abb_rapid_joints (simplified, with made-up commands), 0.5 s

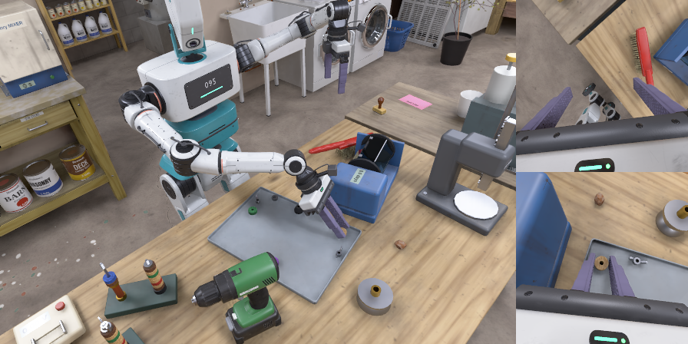R joints 81 9 -87 52 -116 55 33, 730 -37 26, 55 16 -82, 29 -96 0, 28. L joints 122 72 -94 102 106 -113 89, 387 398 230, 0 0 -100, 83 -56 0, 128. Torso joints 383. Base. Camera 1075 -649 832, -58 51 -64, 71 70 -9
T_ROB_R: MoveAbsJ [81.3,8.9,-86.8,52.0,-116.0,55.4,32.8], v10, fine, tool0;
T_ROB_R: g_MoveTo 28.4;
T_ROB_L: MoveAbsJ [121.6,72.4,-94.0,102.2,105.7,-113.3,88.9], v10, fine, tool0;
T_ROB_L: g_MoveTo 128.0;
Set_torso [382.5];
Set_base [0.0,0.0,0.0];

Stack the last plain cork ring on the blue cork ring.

T_ROB_R: MoveAbsJ [87.5,22.7,-86.4,71.5,-114.7,66.4,43.7], v200, fine, tool0;
T_ROB_R: g_MoveTo 23.8;
T_ROB_L: MoveAbsJ [121.8,72.2,-93.9,101.9,105.8,-113.5,88.8], v10, fine, tool0;
Set_torso [380.3];
Set_base [-0.1,0.0,0.0];
